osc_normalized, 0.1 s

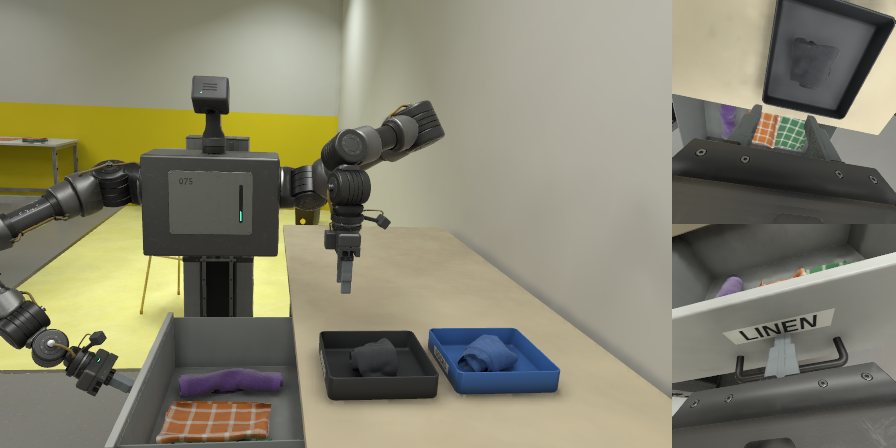R 396 -143 724, 0 87 -50, 100 0 0, 0. L 455 309 1004, 0 0 -100, 100 -1 0, 60. Base. Camera 1567 135 1385, -97 13 -22, 12 99 5

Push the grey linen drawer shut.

[0.001, 0.057, 0.000, 0.000, 0.000, 0.000, 1.00, 0.000, 0.000, 0.000, 0.000, 0.000, 0.000, -0.09, 0.000, 0.000, 0.000]
